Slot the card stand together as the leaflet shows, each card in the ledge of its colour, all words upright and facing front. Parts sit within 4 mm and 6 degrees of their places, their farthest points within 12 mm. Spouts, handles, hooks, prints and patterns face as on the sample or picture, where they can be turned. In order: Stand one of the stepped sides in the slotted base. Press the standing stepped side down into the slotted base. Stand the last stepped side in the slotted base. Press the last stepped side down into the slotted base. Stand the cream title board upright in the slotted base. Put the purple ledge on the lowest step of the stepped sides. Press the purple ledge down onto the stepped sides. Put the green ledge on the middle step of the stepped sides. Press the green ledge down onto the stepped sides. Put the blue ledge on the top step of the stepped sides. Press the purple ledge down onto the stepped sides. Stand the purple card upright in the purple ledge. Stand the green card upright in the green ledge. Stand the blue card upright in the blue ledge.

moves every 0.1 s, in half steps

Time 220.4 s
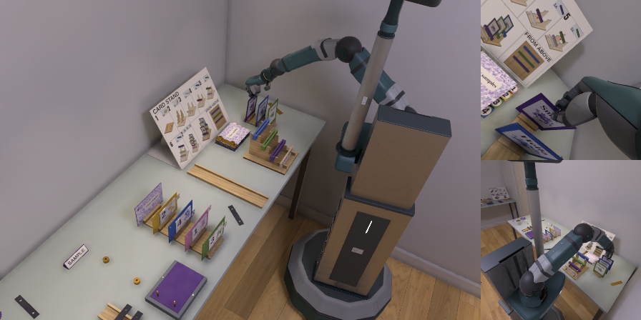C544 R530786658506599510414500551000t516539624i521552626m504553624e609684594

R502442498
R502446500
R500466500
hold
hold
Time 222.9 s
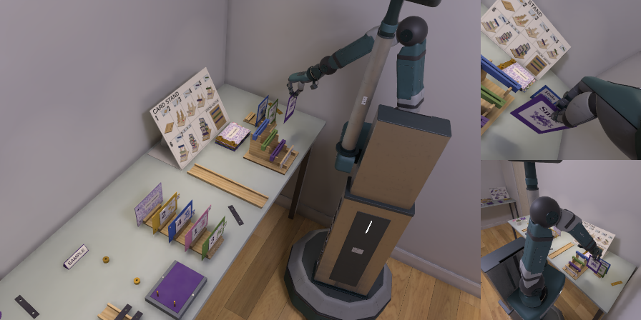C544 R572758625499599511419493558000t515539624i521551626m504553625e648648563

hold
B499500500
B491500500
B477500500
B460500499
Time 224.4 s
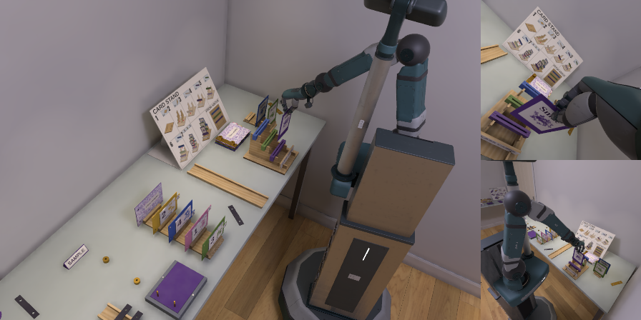C544 R562758593499599511419492558000t515539624i521551626m504553625e637648530

hold
hold
R492518490500496500500
R483534481500492500500
R483542481
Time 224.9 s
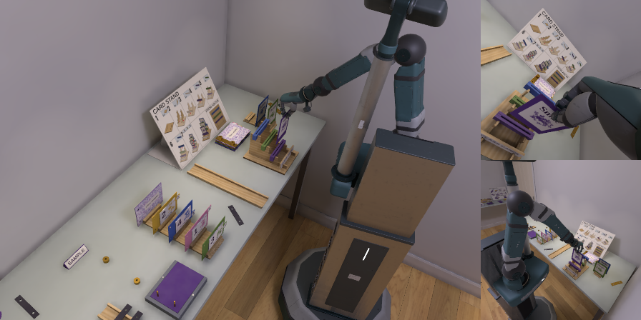C544 R559762590499599511417493556000t515539624i521551626m504553625e634649531

R490540490500496500500
R495534495
R498528498
R500518498t502510496i499492497m500499500
hold
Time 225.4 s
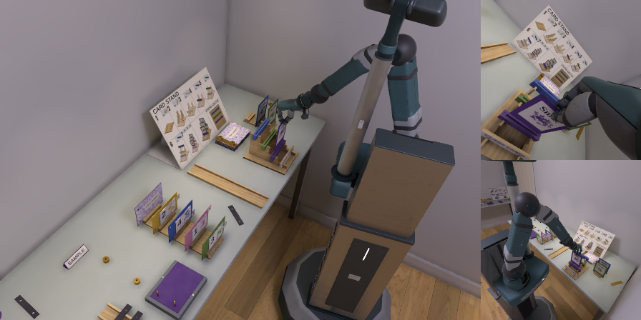C544 R559770589499599511417493555000t515540624i521551626m504554625e629651535

hold
hold
hold
R500506500
R498512500
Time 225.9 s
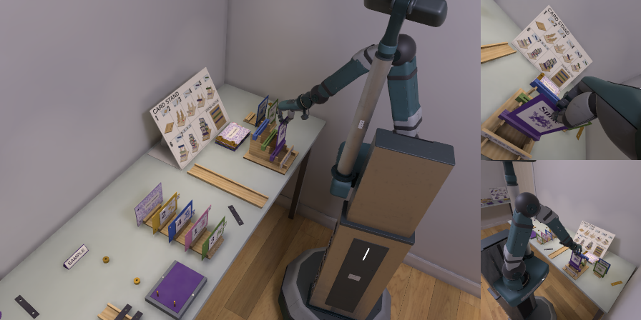C544 R559770589499599511417493555000t515540624i521551626m504554625e629651535

R498516500498500500500
R498516500
R500516500
R502514498m500497499
R502508500
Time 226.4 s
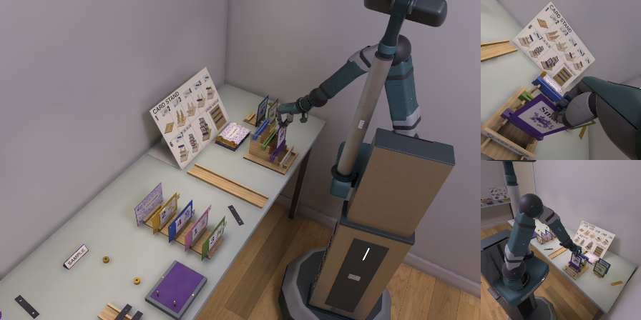C544 R558774589499599511417493555000t515540624i521551626m504554625e626653537

hold
R501502504500500500500
R503504507
hold
R504504503500500500500
R500506500
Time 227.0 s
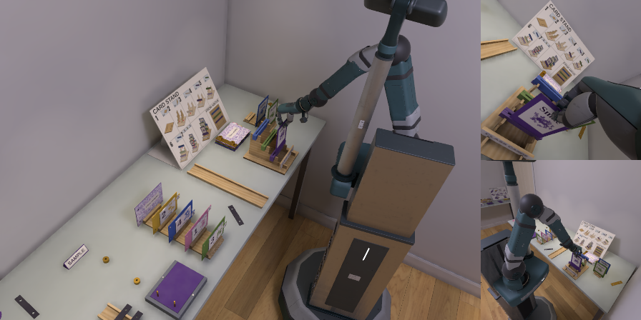C544 R559774590499599511417493555000t516540623i521551626m504554625e626653538

R498508500
R498508500
R500508498
hold
hold
R502496500
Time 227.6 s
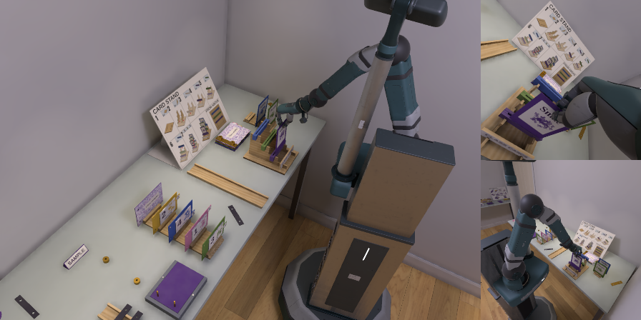C544 R558774590499599511417493555000t515540623i521552626m504554625e626653538

R502484500
R502478498
R502478498
R502488498
hold
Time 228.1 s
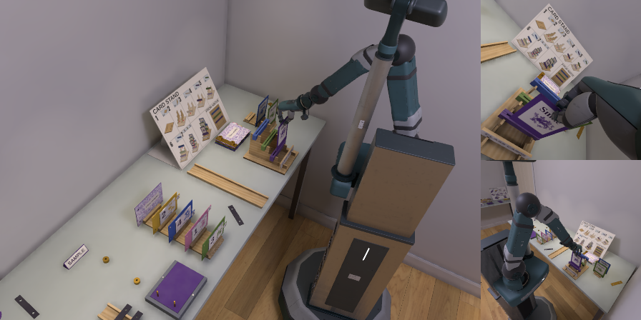C544 R559770590499599511417493555000t515540623i521552626m504554625e628651536

hold
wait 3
Rt501509498m501496498
hold
hold
hold
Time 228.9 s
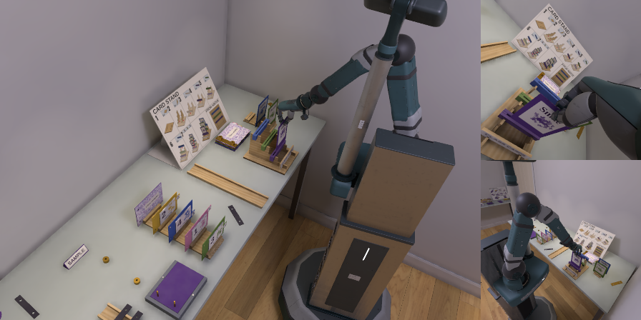C544 R559770590499599511417493555000t515540624i521552626m505554625e628651536

R499506496501500504500
R497512493505498507500
R497514491507498507500
R497514491507498507500
R499514494
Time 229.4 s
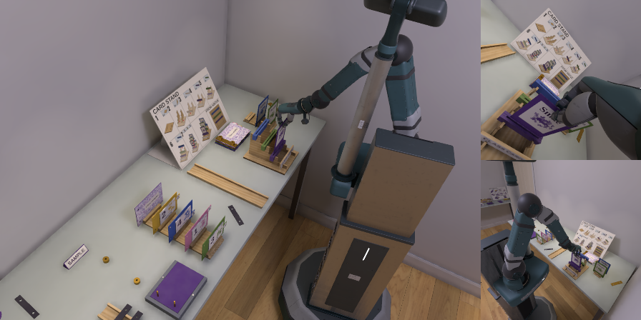C544 R558773589495599514417488554000t515540624i521552626m505554625e627652537

R501514496502500502500
hold
hold
R498498498
R498496498
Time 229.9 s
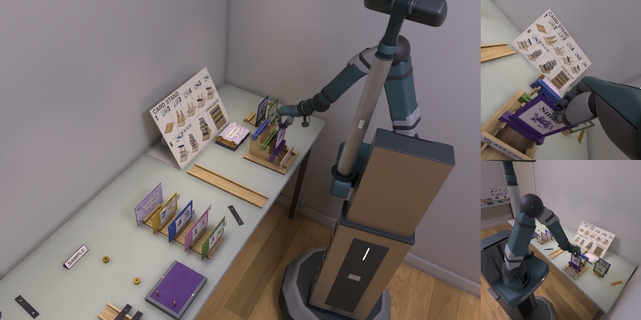C544 R558775588493599515417486554000t515540624i521552626m505554625e626653537

R498496498
hold
R500506500
R500512502
R500512502500500500500t503509497
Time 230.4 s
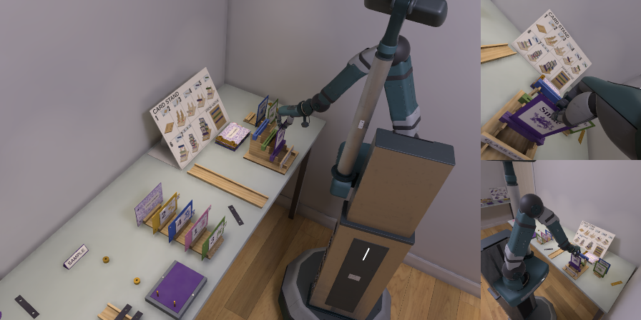C544 R558775588493599515417486553000t515540624i521552626m505554625e625653538

hold
hold
hold
R500504500
R498506500
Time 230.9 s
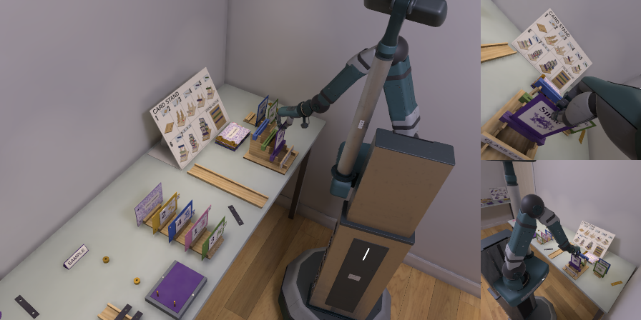C544 R558776588493599515417485553000t516540624i521552626m505554625e624654538

R500506500
hold
R502502500
R502502502500502500500
hold
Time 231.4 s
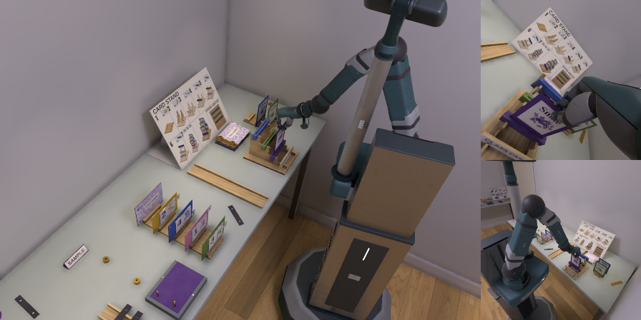C544 R558777588493599515417485554000t516540624i521552626m505554625e624654539

hold
R500502500500500500500
hold
Rt501507498i500494498m500497499
Rt500502499i500498499m500499499
Rt500499500i500501500m500501500
Rt500497500i500503500m500503500
Rt500495500i500506500m500505500
Rt500491500i500514500m500508500
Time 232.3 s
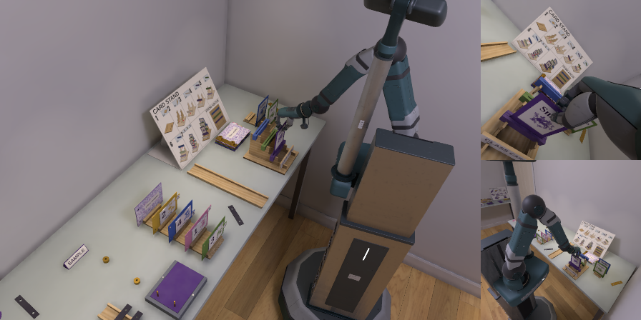C544 R558777588493599515417485554006t515536624i521556626m505558625e624654539

Rt500494500i500509499m500506500
Rt500497500i500504499
Ri500499500
hold
hold
R502456500t500496500i500504500m500504500
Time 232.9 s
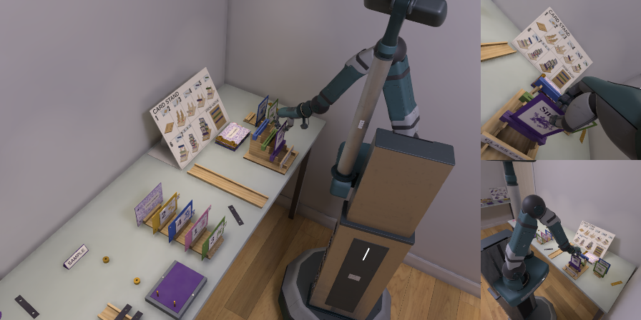C544 R558777588492599515417485554017t515531624i521563626m505563625e624654539

R502420500i500504500
R502430498
hold
R498498502
hold
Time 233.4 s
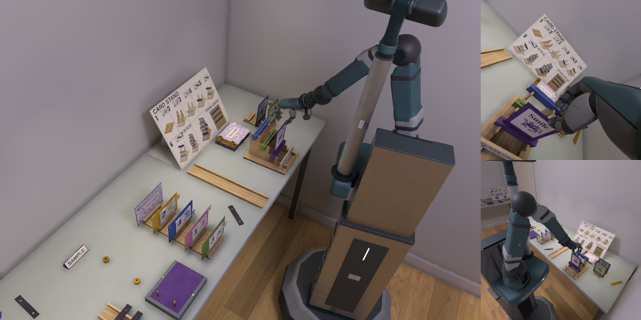C544 R558766588492599515417485554024t515527624i521566626m505566625e631650533

hold
hold
hold
hold
hold
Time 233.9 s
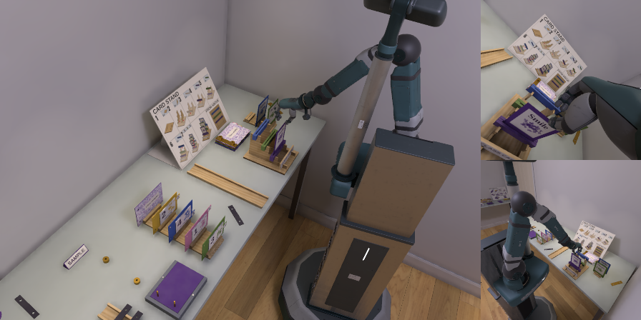C544 R558766588493599515417485554024t515527624i521566626m505566625e631650533

R471500527501494492500
R442500555502490486500
R427502570503486482500
R432500565503486484500
R458498539502492490500
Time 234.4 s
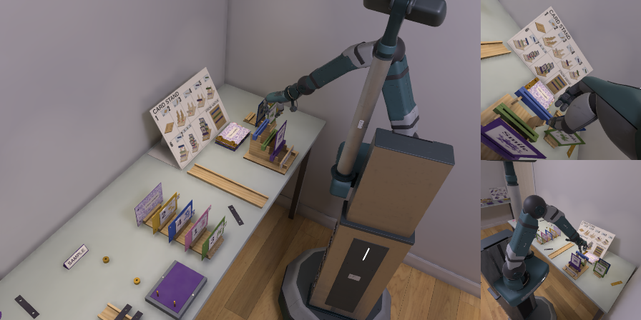C544 R545766600502599517412494547024t515527624i521566626m505566625e622655541

R485498516
hold
hold
B501500499
B509500497
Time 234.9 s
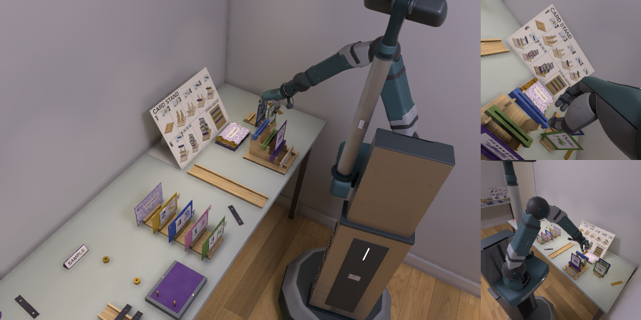C544 R543766602504598517411495546024t515527624i521567626m505567625e620656542

R500500500 B524500493
B540500489
B551499485
B555499484
B550499486
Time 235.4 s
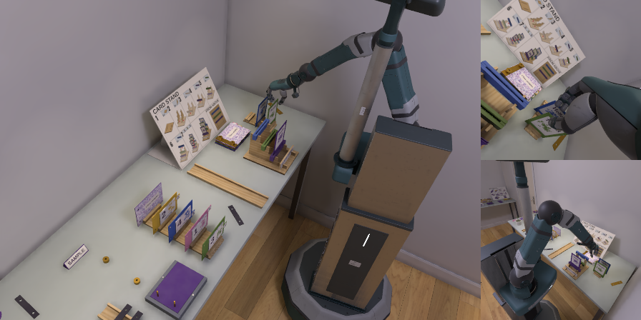C544 R554766625504598517413495549024t515527624i521567626m505567625e629656562

B539500491
B523500494
hold
hold
hold
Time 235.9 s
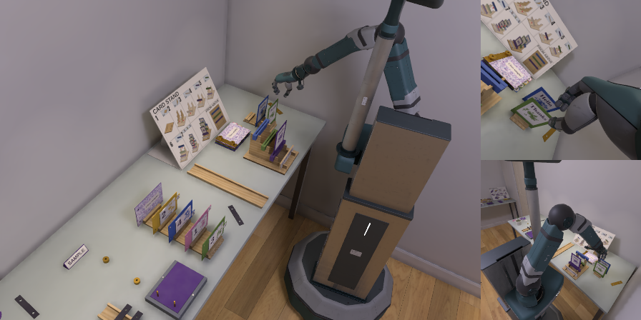C544 R560766637504599517414495551024t515527624i521567626m505567625e634656572

hold
hold
hold
hold
R487516516501496496500
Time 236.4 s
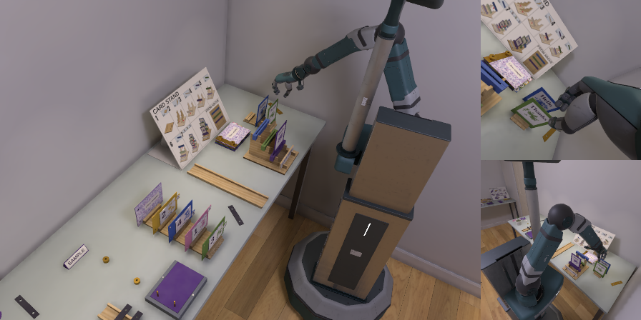C544 R560766637504598517414495551024t515527624i521567626m505567625e634656572

R474532530501494492500
R469538535499494492500
R475530528501494494500
R487516516
hold
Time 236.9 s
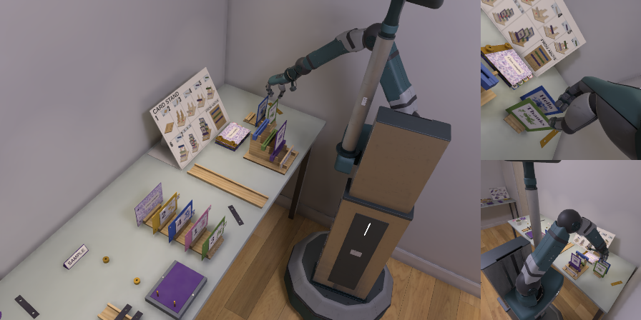C544 R555773644509598518412500547024t515527624i521567626m505567625e626663579

R500500500500500500500
hold
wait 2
R500526500498504502500t500503500i500497500m500499500
R500550500493508503500t500507499i500495499m500498500
R500558500493508503500t500503500i500498500m500499500
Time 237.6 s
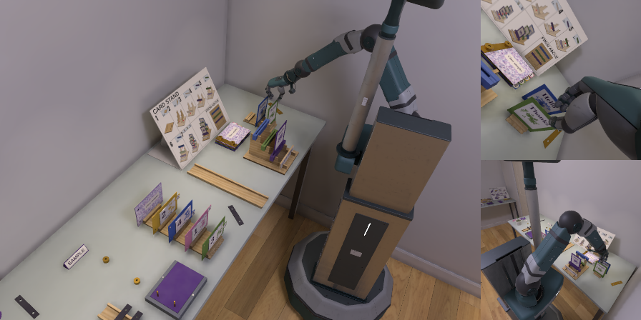C544 R555776644509598516412500548022t515529624i521565626m505566625e624665581

R500548500t500499500m500499500
R500536498500502502500
R500528500
R500518500
hold
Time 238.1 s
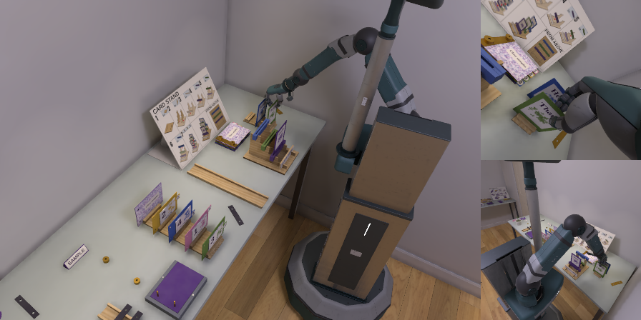C544 R554787644508599514414500551020t515529624i521564626m505565625e621670584

hold
hold
Rt500504500i500494500m500495500
hold
Ri500494500m500495500
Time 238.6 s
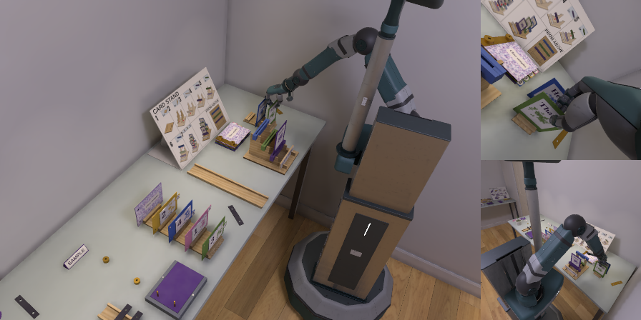C544 R554787644508599514414500551014t515532624i521560626m505561625e621670584

Rt500504501i500493500m500495500
Ri500494500m500495500
Rt500505500i500494499m500495500
Rt500507499i500496499m500495499
Rt500507500m500495500
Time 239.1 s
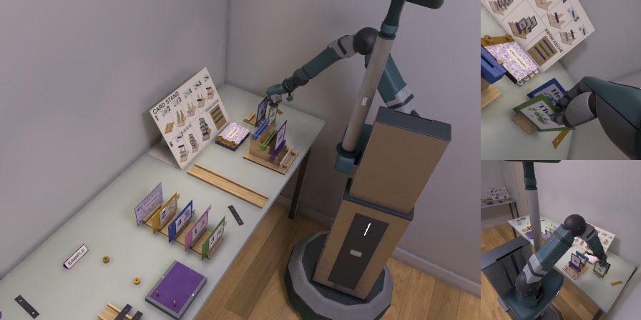C544 R554787644508599514414500551000t515538625i521552626m505553625e621670584

Rt500502499m499500500
Rt500505498i500495498m500500499
Rt501509496i499492497m500498498
Rt501510496i499492497
Rt501510497i499492497m500497499
R500488500t501510497
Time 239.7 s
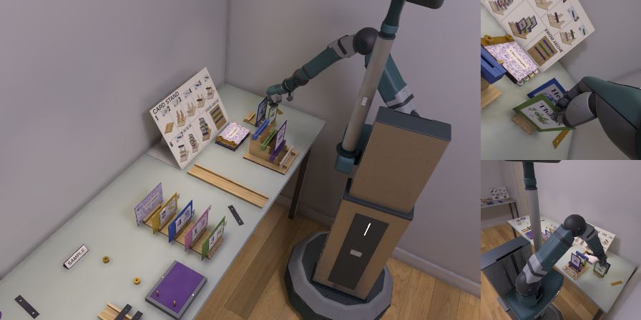C544 R554787644508599514414500551000t515539624i521551625m504552625e621670584

R500466500
R500448500
R502444498
R502456500
R500478500
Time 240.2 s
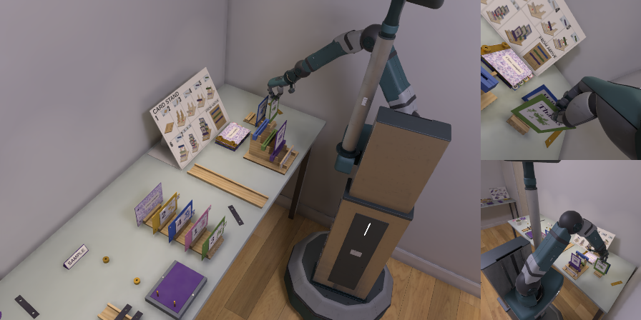C544 R555776644508599514414500551000t515539624i521551625m504552625e625665581

hold
hold
hold
R515464484498502502500
R530428471497506504500
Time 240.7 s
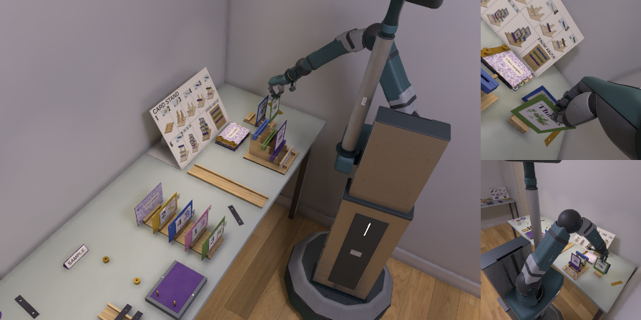C544 R556772642507599513415500552000t515539624i521551625m504552625e627663579

R537406462497506506500
R538408460497506506500
R535410464497506506500
R535416466497506504500
R525444476498504502500
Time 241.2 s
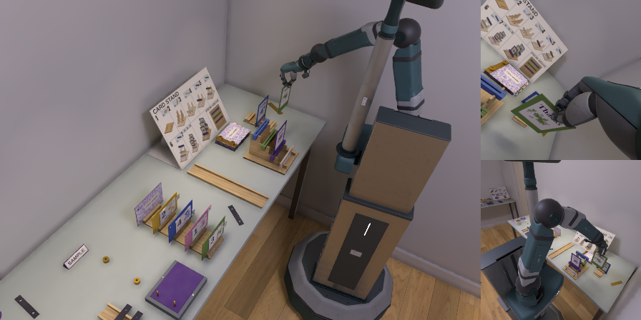C544 R565749632503599511418496557000t515539624i521551625m504552625e643651564

hold
hold
hold
B499500500
B491500502
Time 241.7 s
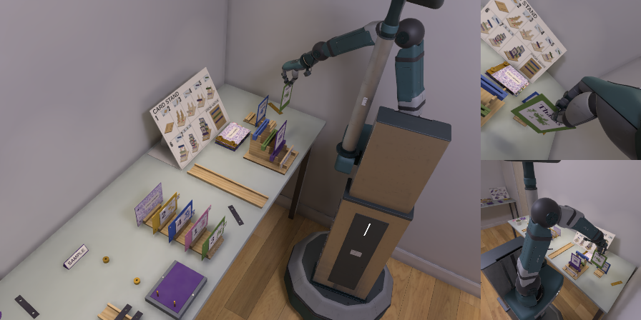C544 R565748632503599511418497557000t515539624i521551625m504552625e645650562

B476500506
B460500511
B449499516
B445499517
B447499515
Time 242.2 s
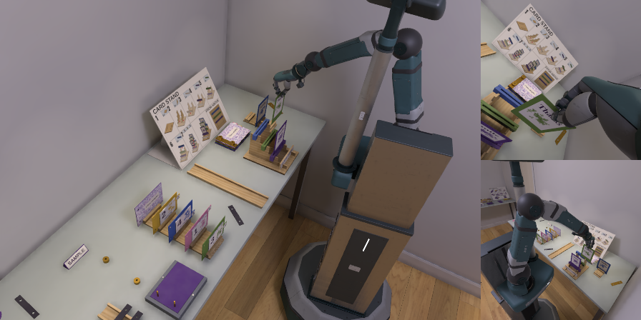C544 R553748607503599511416497553000t515539624i521551625m504552625e636650543

B456499511
B470499508
hold
hold
hold
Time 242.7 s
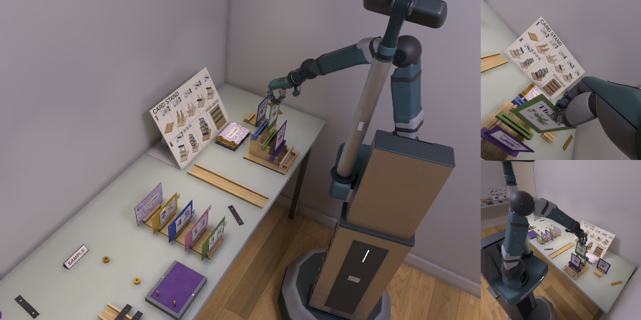C544 R548748595503599511414497552000t515539624i521551625m504552625e631650531

hold
hold
hold
hold
hold
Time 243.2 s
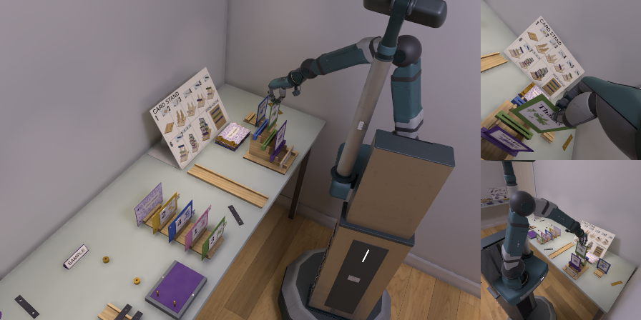C544 R548748596503599511415497552000t515539624i521551625m504552625e631650531

hold
hold
R500504500 B500500500
R500524500
R500544498
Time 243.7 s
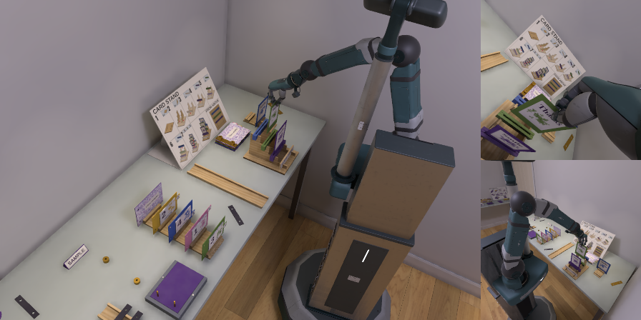C544 R548751596503599511415497552000t515539624i521551625m504552625e630650532

R500550500
R498544500500500502500
R500538498
R500530498
R500518500500500500500
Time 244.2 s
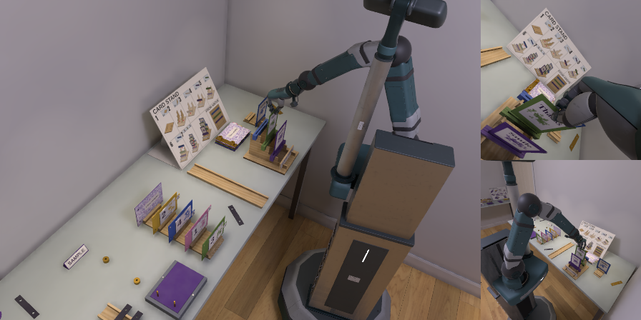C544 R548761596502599511415496552000t515539624i521551625m504552625e626652535

hold
hold
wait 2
R500504498
R501508494500500502500
R501512496
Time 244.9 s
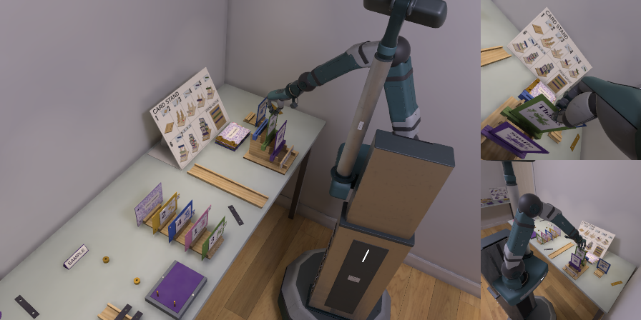C544 R548762595502599511415496552000t515539624i521551625m504552625e625653536

R500512498
R500508500
hold
R504502503t502510497m500497498
R505502507502500500500
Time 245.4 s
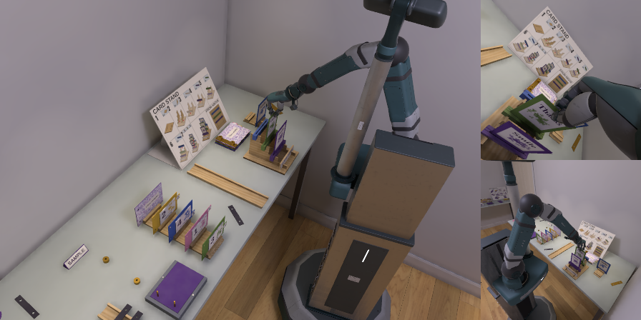C544 R548764595502599511415496552000t515539624i521551625m504552625e624653536

hold
hold
R498502500
R496506497
hold
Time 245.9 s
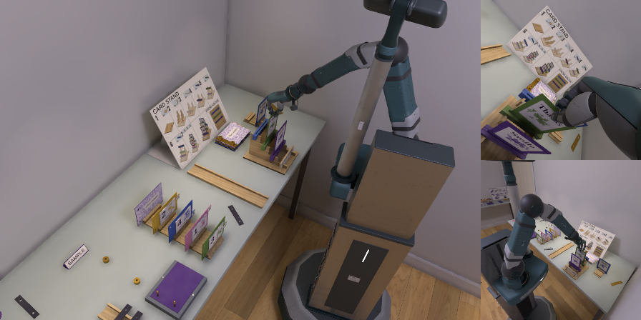C544 R548765596501599512415495552000t515539624i521551625m504552624e624654537

hold
hold
R500496500498500498500
R502488498
R502480498
R502478498
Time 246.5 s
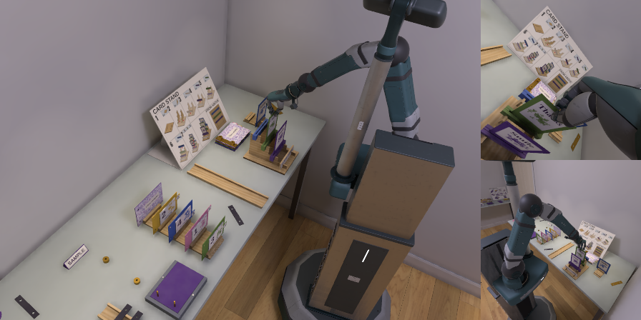C544 R548763595502599511415496552000t515539624i521551625m504552624e625653536

hold
R500494500
hold
hold
hold
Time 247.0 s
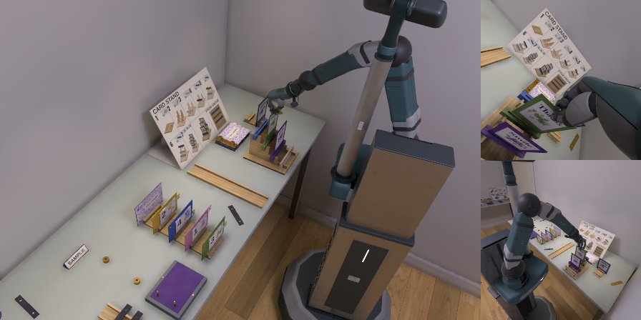C544 R548761595502599511415496552000t515539624i521551625m504552624e626652535

R497510495500498500500
R493518493
R495520493
R498514498
hold
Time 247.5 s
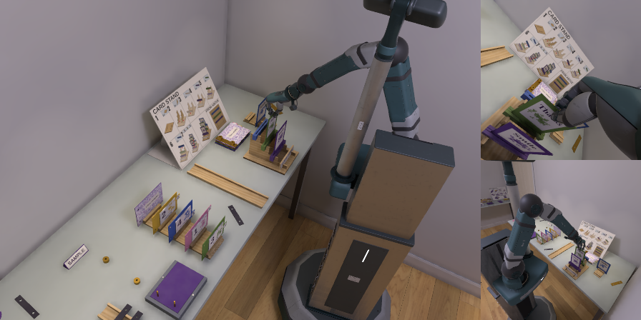C544 R547764594502599511414496551000t515539624i521551625m504552624e624653536

hold
R502498502
R504498503
R504498503
hold
